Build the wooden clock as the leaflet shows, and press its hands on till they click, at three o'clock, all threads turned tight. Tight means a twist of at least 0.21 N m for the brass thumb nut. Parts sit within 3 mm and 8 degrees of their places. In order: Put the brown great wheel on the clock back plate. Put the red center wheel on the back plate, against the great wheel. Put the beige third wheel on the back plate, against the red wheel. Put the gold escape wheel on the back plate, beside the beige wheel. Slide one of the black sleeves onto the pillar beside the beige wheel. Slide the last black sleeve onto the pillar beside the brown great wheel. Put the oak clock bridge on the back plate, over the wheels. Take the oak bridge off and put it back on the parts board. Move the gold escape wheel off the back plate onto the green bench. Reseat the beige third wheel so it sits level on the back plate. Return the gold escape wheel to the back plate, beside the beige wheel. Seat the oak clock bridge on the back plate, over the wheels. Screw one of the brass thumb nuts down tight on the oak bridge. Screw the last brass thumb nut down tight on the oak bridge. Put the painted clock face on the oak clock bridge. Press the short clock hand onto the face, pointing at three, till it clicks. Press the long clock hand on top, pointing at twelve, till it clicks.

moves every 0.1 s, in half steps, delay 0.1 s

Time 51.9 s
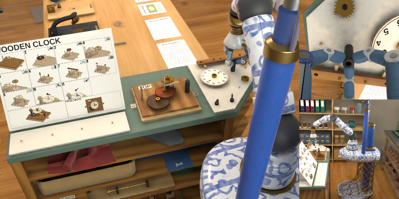C541 R573709544500600500401500511013t500485632i513507631m488507632e564611470

R492458495
R481448490
R454454477
R427464464
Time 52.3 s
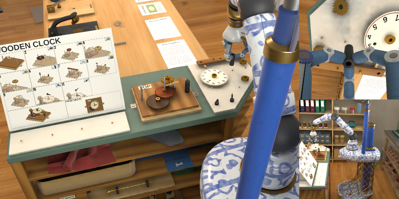C541 R568699541500600500401500511013t500485632i513507631m488507632e563607465

R404470453
R395472450
R393472448e463478454
R393472448
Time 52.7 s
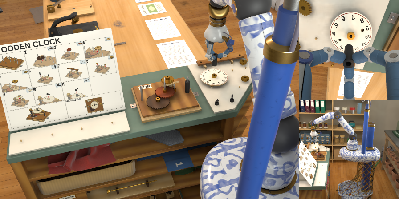C541 R549693532501600501401500511013t500485632i513507631m488507632e557602457

R393472448
R393472448
R391470448
R393472448
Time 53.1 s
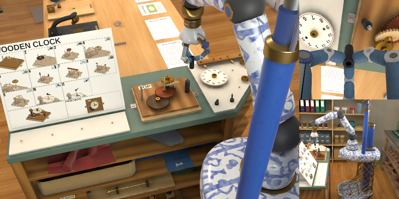C541 R525687520501600500401501511013t500485632i513507631m488507632e551598448

R393476450
R393480450
R391486448
R393492448e458512483
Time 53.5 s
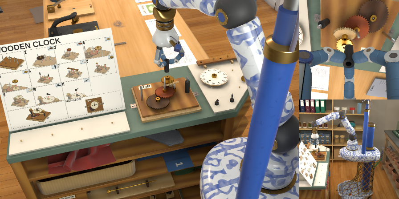C541 R498682507501600500401501511013t500485632i513507631m488507632e542599442

R404500453
R422508463
R452522479
R479530490502500502500
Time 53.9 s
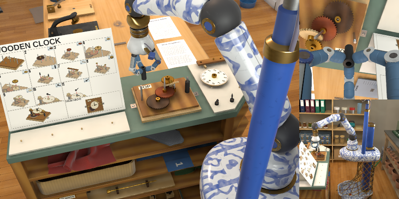C541 R481684499501600499401501511013t500485632i513507631m488507632e534602440

R494520497
hold
R500500500
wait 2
R500504498
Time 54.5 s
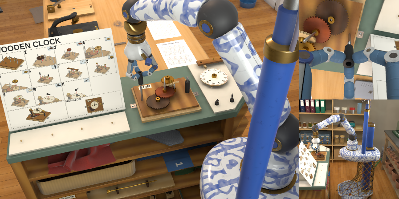C541 R480687498500600500401500511013t500485632i513507631m488507632e534602440

R498510496500500498500
R498514496
R500516498
R502524500t500504498i495496497m505495496
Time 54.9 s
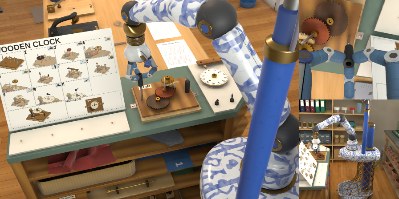C541 R480689498501600500401501511013t500485632i513507631m488507632e533603440

R500532500
R500542500
R500546500
R500546500
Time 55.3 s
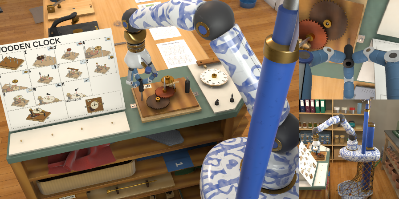C541 R480696498501600500401501511013t500485632i512507632m488506632e532604441

R500544498
R500532498
R500522500
R500510500
